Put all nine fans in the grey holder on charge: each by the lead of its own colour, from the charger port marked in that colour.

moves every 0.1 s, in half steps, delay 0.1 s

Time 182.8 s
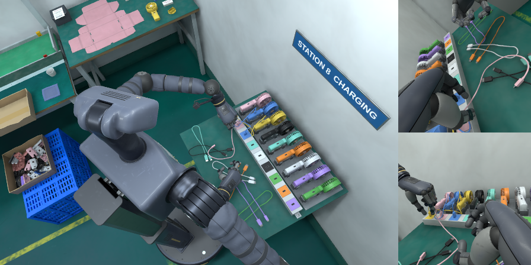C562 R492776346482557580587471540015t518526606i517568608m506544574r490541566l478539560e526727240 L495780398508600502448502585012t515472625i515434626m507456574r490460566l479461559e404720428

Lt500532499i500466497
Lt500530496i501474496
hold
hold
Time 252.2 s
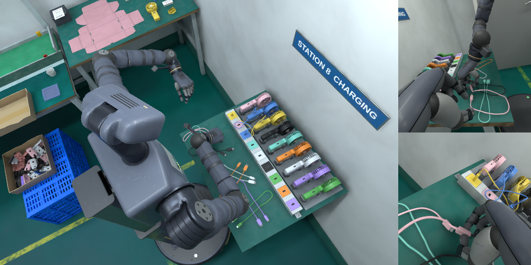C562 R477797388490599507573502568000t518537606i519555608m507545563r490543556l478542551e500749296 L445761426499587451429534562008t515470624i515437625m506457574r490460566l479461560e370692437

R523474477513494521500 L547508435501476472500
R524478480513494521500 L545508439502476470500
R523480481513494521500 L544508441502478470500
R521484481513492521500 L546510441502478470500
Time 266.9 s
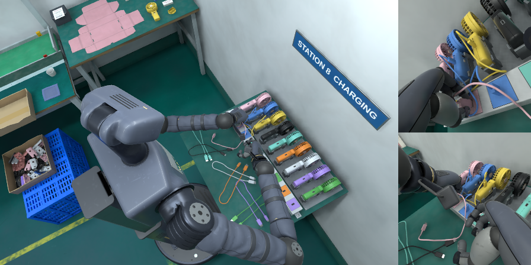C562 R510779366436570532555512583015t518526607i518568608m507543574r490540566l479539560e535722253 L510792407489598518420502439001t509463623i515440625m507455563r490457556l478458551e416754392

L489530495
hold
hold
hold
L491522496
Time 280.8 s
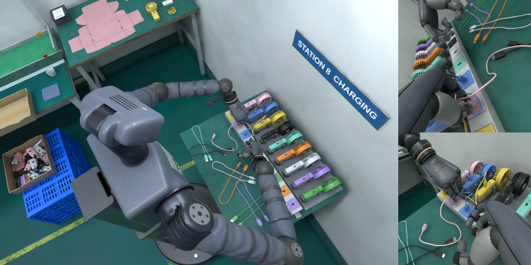C562 R510779366436570532555512583015t518526607i518568608m507543574r490540566l479539560e535722253 L510790407510599505452501588000t514462624i517446626m507455563r490458556l478458551e419734423

hold
R492508518502488494500t500501500e509494521 L497514507t505469485i507534481r500499500
R480514533505476487500t500503499i500497499r500500499l500500499e515492543 L496504509t503479491i504522489m500501503r500500502l500501501
R474512537506470485500t500503500i500497500r499500500l500501500 L497504507t502496498i501502497m500502507r500501506l501502505
R473510534506468485500t500503499i500498499r500500499l500500499 L497502507t501507500i499492499m500501507l501502508
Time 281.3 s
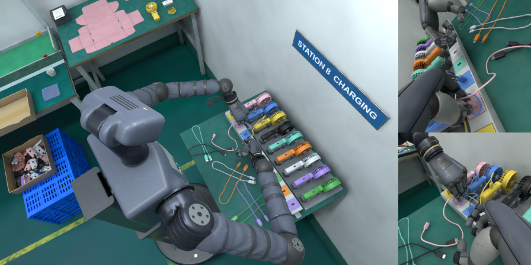C562 R508780369436572528548508588013t518527607i517567607m507543574r490540566l479539560e537722258 L510790407509599505452500588000t514462624i516446626m507456564r490458557l478459551e419734423

R474508530507468483500t500501500i500499501r500500501l500500501 L498496506t501508501i499492499r500501507
R477506529507468483500t500501499i500498499r500501500l500500499 L498488504t501508502i499493500m500500502
R478504528507468483500t500499501i500499501m499500501r500500501l500500501 L500480500t500503501i499496500m500500502l500500502
R478504526507468483500 L500476500i500499500m500500502
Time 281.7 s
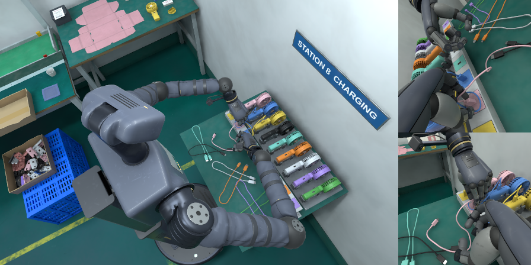C562 R502782375440578517525499597009t518530606i518565607m507543574r490540566l479539559e539720269 L509789408509599505452500588007t515469624i516437625m507457571r490459565l479461559e419733424

R479506524507468483500 L499470502i500501500m500500502
R479506524506468485500 L498466504m499500502
R478506526506468485500l500500499 L494462508i500502500
R479504524507468483500 L488458512
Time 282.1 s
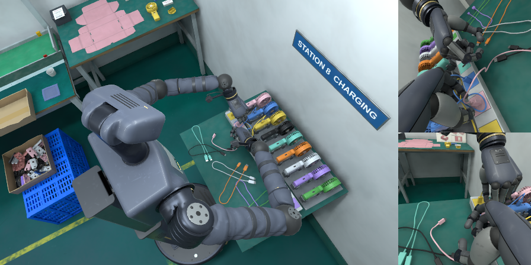C562 R498784380446584507500492600010t518529607i518564608m506543574r490540567l479539560e538722278 L509783409509599505452500588009t515470625i515435625m506457573r490459566l479461560e418731425

R479504524507468483500 L482460523
R479504524507468483500 L477464529
R479504524507468483500 L471474538
R482504523507468483500 L468484541
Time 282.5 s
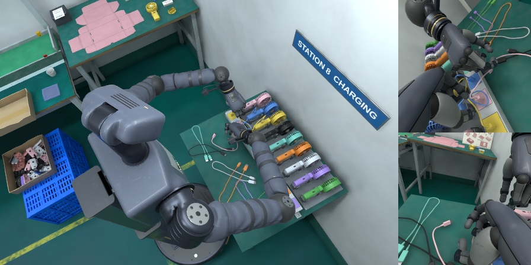C562 R494785385456590499475488596010t518529607i518564608m506543574r490540567l478539559e535723288 L505774413509599505452500588008t515470625i516437625m506457574r490459566l479461560e414728429

R482506523507468483500 L468490541
R482506523506468485500e486494548 L471494538
R480506522506468485500e484492548 L473494534
R481506520509468484500e483494547 L477492529
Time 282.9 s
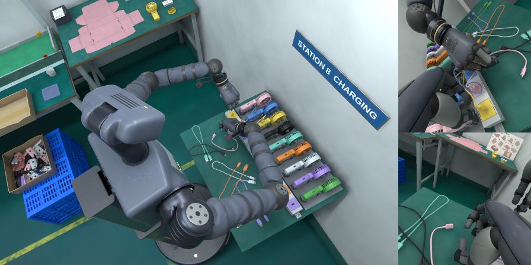C562 R490786390468595495451488586010t518529607i518564608m506543574r490540567l478539559e532723298 L499771422509599505452500588008t515470625i516437625m506457574r490459566l479461560e408725432

R481508520509468484500 L480488526
R483510521507468483500 L483488519
R483510521507468483500 L491492511
R482510518506468485500
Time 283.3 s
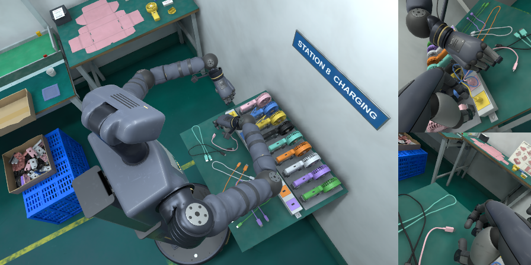C562 R486788395481598494430491571010t518529607i518564608m506543574r490540567l478539559e527722308 L494769428509599505452500588008t515470625i516437625m506457574r490459566l479461560e405722433

R482514518506468485500
R483520519507468483500
R485530515505474487500
R486536512504484491500
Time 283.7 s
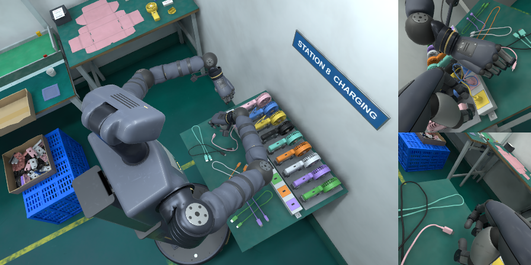C562 R483792399495600496414497551010t518529607i518564608m506543574r490540567l478539559e520721318 L494769428509599505452500588008t515470625i516437625m506457574r490459566l479461560e404722434

R492524508502492494500
hold
hold
hold
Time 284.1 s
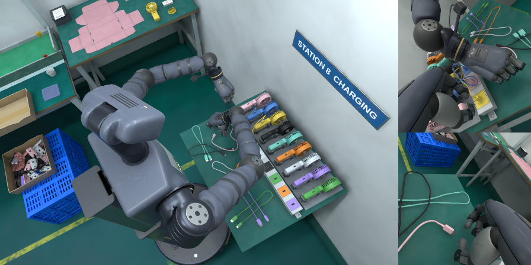C562 R481797401499600498410500543010t518529607i518564608m506543574r490540567l478539559e515722322 L494769429509599505452500588008t515470625i516437625m506457574r490459566l479461560e404722434

R493518495503504499500
R485536489505506498500
R483540489505504498500
R489532491e494512493
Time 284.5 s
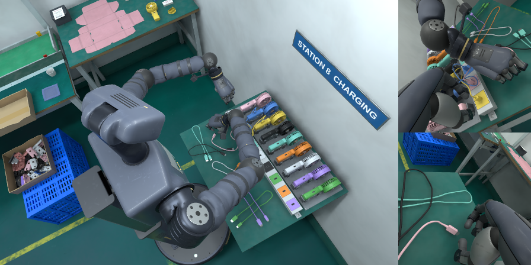C562 R480801400500600499411500546010t518529607i518564608m506543574r490540567l478539559e515725320 L494769429509599505452500588008t515470625i516437625m506457574r490459566l479461560e404722434

R492526494503502499500
R496520498
R498512499500500500500
hold
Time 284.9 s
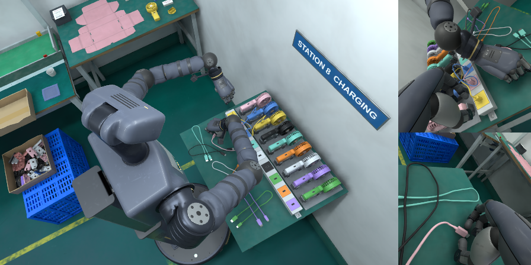C562 R478807399501600502412500547010t518529607i518564608m506543574r490540567l478539559e513727319 L494769428509599505452500588008t515470625i516437625m506457574r490459566l479461560e404722434

R501502498t500500499i500501500
L500500500
Rt500505500i500496501
hold
Ri500495500
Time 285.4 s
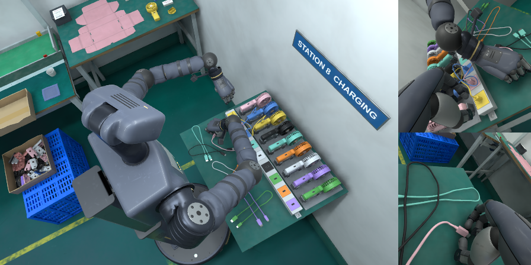C562 R478807399500600501412500547007t518531606i518563608m506543574r490540567l478539559e513728319 L494769428509599505452500588008t515470625i516437625m506457574r490459566l479461560e404722434

Rt500502500i501495500
Ri501495500 L500500500
Rt500502500i501495500
Rt500503500i500495500
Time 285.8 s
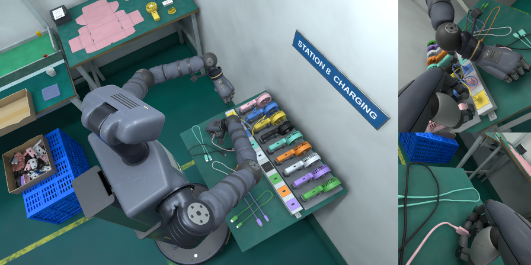C562 R478807399500600501412500547001t518534607i519557608m506543574r490540567l478539559e513728319 L494769428509599505452500588008t515470625i516437625m506457574r490459566l479461560e404722434

Rt500501500i500495500
Rt500500498i500499499r500500499
Rt501503497i501498498m500500497r500500497l501500498
Rt501506496i501496497
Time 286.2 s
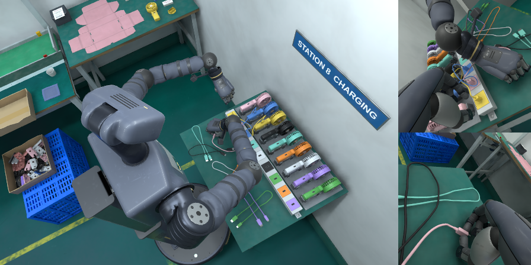C562 R478807399501600501412500547000t517535606i519555607m506543574r490540566l478539559e513728319 L494769428509599505452500588008t515470625i516437625m506457574r490459566l479461560e404722434

Rm501500497r500500497l501501497
Rt500505498i500495498m501500497r500500497
Rm500500497r500500497l501500498
Rm500500497r500500497l500500498
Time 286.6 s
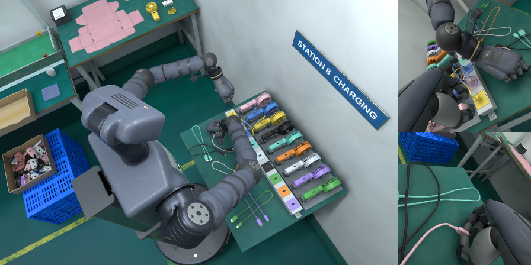C562 R478807399501600501412500547000t518536605i519554606m507543570r490540562l479540556e513728319 L494769428509599505452500588008t515470625i516437625m506457574r490459566l479461560e404722434

R500498500t501507498i501494498m500500497r500500497l500500498 L501498498498498499500
R501484498t501512495i502490495m500500497l500500498 L496488494495488496500
R502466496t502514492i503488492m500500497r500501498l500501498e514498486 L492476488495478491500
R506452492496506505500t502515491i503486491r500501498 L491474481494474489500
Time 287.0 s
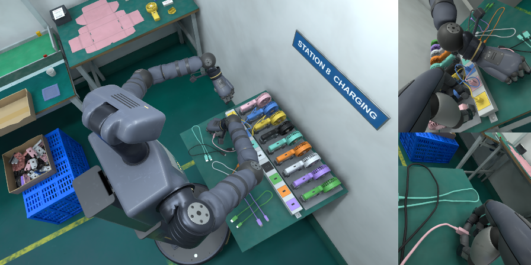C562 R478805399501600501412500547000t518537606i519554607m507543566r490540559l479540553e514727318 L493767428511599504447503585008t515470625i516437625m506457574r490459566l479461560e403722434

R511448485492512510500t502514492m500501498l500501499 L487478473491474490500
R514454482488516514500r500501499l500501499 L487482469491474490500
R516466483486522518500l500501499 L487486469491474490500
R515476480484524522500 L487488469491474490500
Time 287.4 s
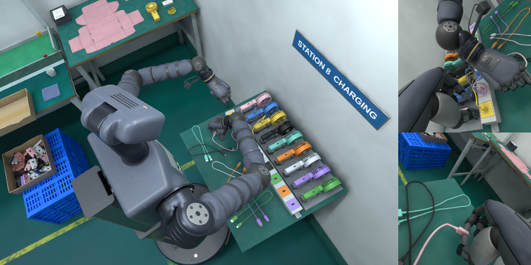C562 R480794396492600495417497555000t518538605i519554607m507544564r490541557l478541552e520725314 L491762421518598501432512572008t515470625i516437625m506457574r490459566l479461560e391721433

R513482479484524522500m500501499r499501499 L486488466491474490500e450484496
R513484479483524521500 L485490463491474490500
R515488480483524521500 L484492461491474490500
R515490480483524519500 L486492462491474490500
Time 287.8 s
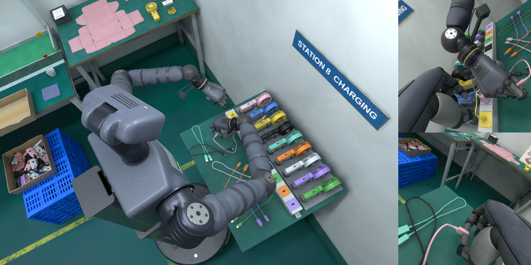C562 R483790391475596486430492571000t518538605i519554607m507545563r490542556l478542551e523726308 L488760414526597499420522556008t515470625i516437625m506457574r490459566l479461560e380718431

R513492479485524520500 L486494462492474488500
R513494479485524520500 L485496459492474488500
R513496479483524521500e511502474 L485496457491476490500
R513494479483524521500 L485498457491476490500
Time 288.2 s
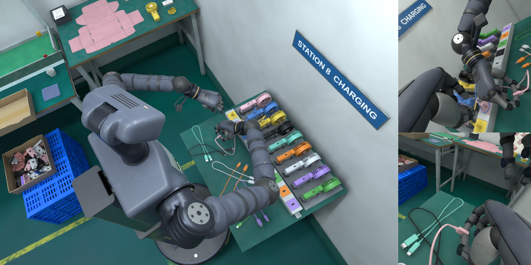C562 R485788386458588481445492583000t518538605i519554607m507545563r490542556l478542551e526728302 L485759405534594499413532538008t515470625i516437625m506457574r490459566l479461560e371716428

R515496480483524519500 L487500458491474490500
R512496481485524520500 L487502458491474490500
R510496480485524520500 L487504458491474490500
R509498478483524521500 L490508457493472491500
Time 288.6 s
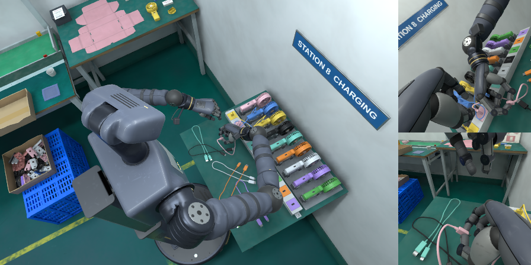C562 R487787382441578480463496593000t518538605i519554607m507545563r490542556l478542551e528729296 L483759396542591500411541518008t515470625i516437625m506457574r490459566l479461560e364726416

R510498480483524521500 L490512457493472491500
R510498480485524520500 L493516456493474491500
R510498482485522520500 L496522457493476491500
R508496482485522520500 L505530463496484494500
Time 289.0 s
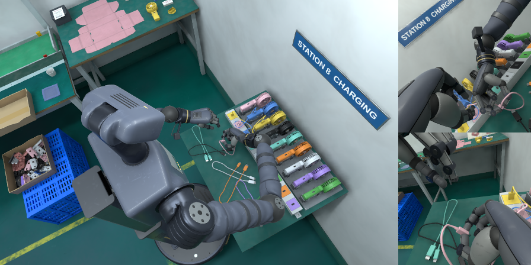C562 R489786378426566483480503598000t518538605i519554607m507545563r490542556l478542551e528731288 L481761386548588503412548497008t515470625i516437625m506457574r490459566l479461560e358740389

R507496483483524519500 L511538470499492497500
R502492486483522519500 L514538482
R499488487487520516500e508496471 L514532493
R499490493494512510500 L510518498
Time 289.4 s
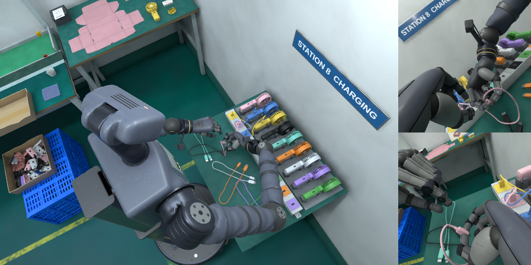C562 R489784374415552489496514599000t518538605i519554607m507545563r490542556l478542551e529733281 L484769381550587505414550492008t515470625i516437625m506457574r490459566l479461560e359745372

R499496497
Rt502513494i503485490r500501499
hold
hold
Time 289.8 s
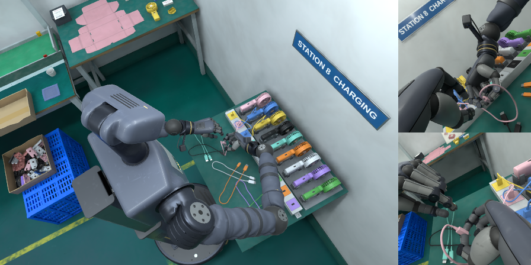C562 R489783374414550491499515599000t518537606i519553607m507545563r490543556l478542551e530732279 L484770380550587505414550492008t515470625i516437625m506457574r490459566l479461560e360745372

hold
hold
hold
hold
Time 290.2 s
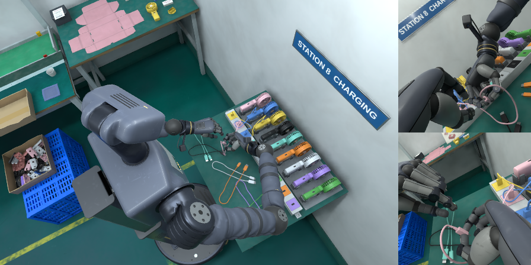C562 R489783374414550491499515599000t518537606i519553608m507545563r490543556l478542551e530732279 L484770380550587505414550492008t515470625i516437625m506457574r490459566l479461560e360745372

hold
hold
hold
hold
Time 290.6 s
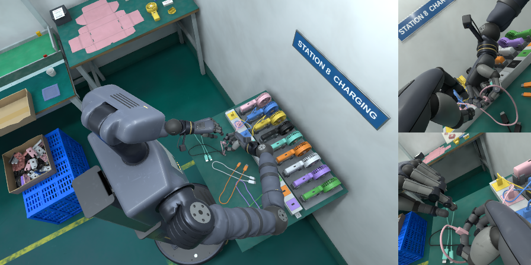C562 R489783374414550491499515599000t518537606i519553608m507545563r490543556l478542551e530732279 L484770381550587505414550492008t515470625i516437625m506457574r490459566l479461560e360745372

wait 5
R500500500503510499500 L503502488497494501500
R500500500505518498500 L507506479496490500500
R500500496507520499500 L511512474496488500500
R500500496507520499500 L513518475497490501500
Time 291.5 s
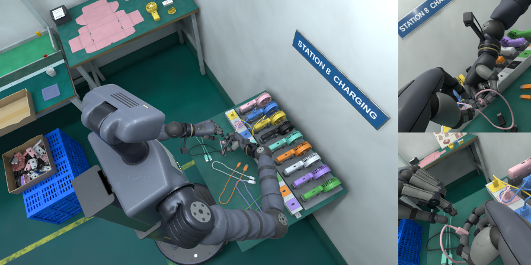C562 R489783374414551500507512599000t518537606i519553608m507545563r490543556l478542551e529733276 L485771378549587506414550486008t515470625i516437625m506457574r490459566l479461560e361747366

R500498500504514500500 L514520482497494501500
L513520490
L510518496
L507514499
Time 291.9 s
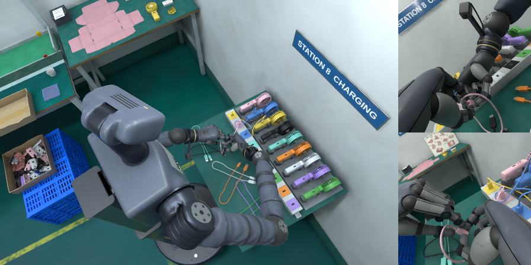C562 R489783374414551508515510598000t518537606i519553608m507545563r490543556l478542551e529734271 L488776374549587506415549482008t515470625i516437625m506457574r490459566l479461560e365748356

L504506500
R501500498
hold
hold
hold
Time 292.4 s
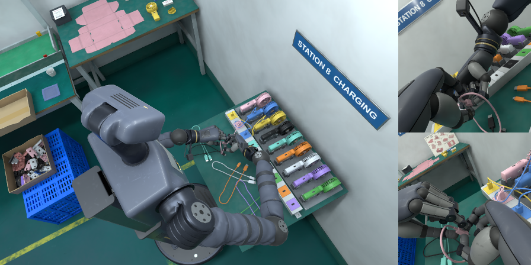C562 R489783374414551508515510598000t518537606i519553608m507545563r490543556l478542551e529734271 L489777374549587506415549482008t515470625i516437625m506457574r490459566l479461560e366749356

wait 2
Lt500494500i500504500
hold
Lt500494500i500505500
Lt500494500i500505500
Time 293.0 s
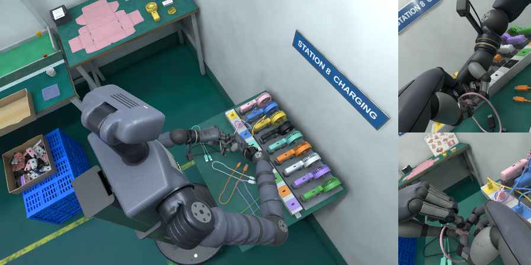C562 R489783374414551508515510598000t518537606i519553608m507545563r490543556l478542551e529734271 L489777374549587506415549482002t515465625i516440626m506457574r490459566l479461560e366749356

Lt500496499i500504499
Lt501490496i502509496m500500498r500500498l500500498
Lt502485494i503515494m501500497r500500497l501500497
Lt502484494
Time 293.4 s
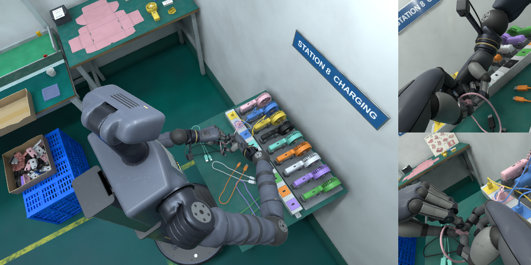C562 R489783374414551508515510598000t518537606i519553608m507545563r490543556l478542551e529734271 L489777374549587506415549482000t515464625i516441625m506457573r490459565l478461559e366749356

Li502515494m500500497r500500497l501499497
Ri503485489 Lm500500497r500500497
Lm500500497l500500498
Lm500500497r500499497l500500498
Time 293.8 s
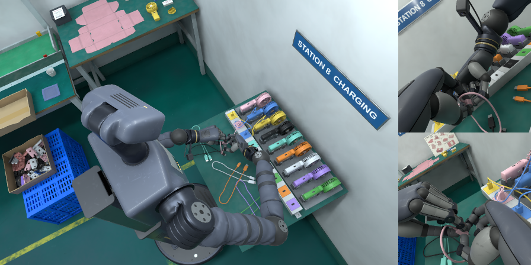C562 R489783374414551508515510598000t518537606i519553608m507545563r490543556l478542551e529734271 L489777374549587506415549482000t515463624i516442625m506456569r490459561l479460555e366749356

hold
Lm500500497r500499497l500499498
hold
Lm500500497r500499498l500499498
Lt501489496i502510496
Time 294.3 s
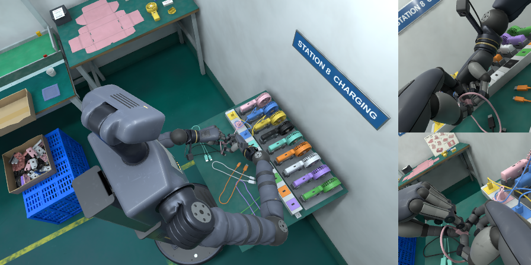C562 R489783374414551508515510598000t518537606i519553608m507545563r490543556l478542551e529734271 L489777374549587506415549482000t515463624i516442625m507456565r490458557l478459552e366749356

Lt500497499i500503499m500500501r500500501l500500501
Lt500501500i500499500
Lt500502500i500498500
Lt500503500i499497500
Lt500503500i499497500
Lt500504500m500500501l500501501
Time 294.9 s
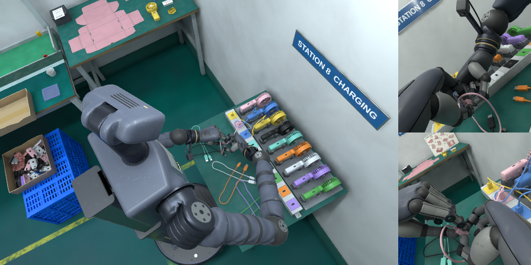C562 R489783374414551508515510598000t518537606i519553608m507545563r490543556l478542551e529734271 L489777374549587506415549482004t515466624i516439625m507456566r490458558l478459553e366749356

Li500499500m500499503r500500502l500500502
L498498499503500499500m500499504l500500502
L494492500505506498500m500499504r500503504
L492486499510514498500r500503504l501502504
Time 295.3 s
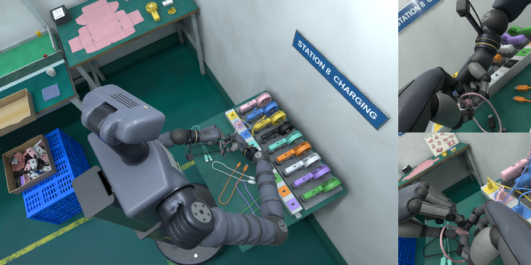C562 R489783374414551508515510598000t518537606i519553608m507545563r490543556l478542551e529734271 L489777374549587507415549483009t515470624i515437625m507456568r490458560l478459555e366749356

L493488501516524498500m499500502
L496496500520530498500m499500502r500500502
L498500499521530496500l500500502
R500500500 L498500499519530495500m500500502r500499501
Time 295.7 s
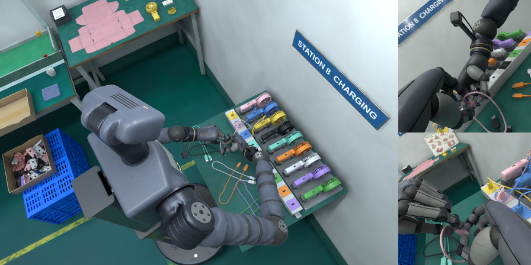C562 R489783374414551508515510598000t518537606i519553608m507545563r490543556l478542551e529734271 L488775374552585508414552502009t515470624i515437625m506455572r490461564l479461558e362747371

L498500499520530498500r500499501
L500500500520530498500m500501501r500499501
L500498500521532496500m500501501r500499501
L500500500521532496500
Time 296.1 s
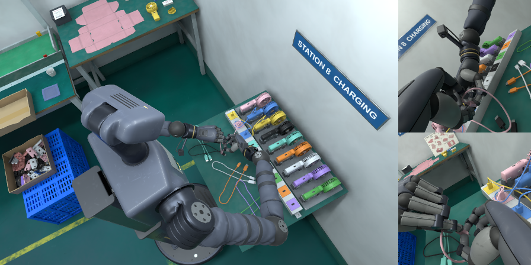C562 R489783374414551508515510598000t518537606i519553608m507545563r490543556l478542551e529734271 L487775374556583510419551530009t515470624i515437625m506456573r490460565l478461560e363742391

L498500499519530495500
L498500499519530497500
L499500497520532498500
L500500500521532496500
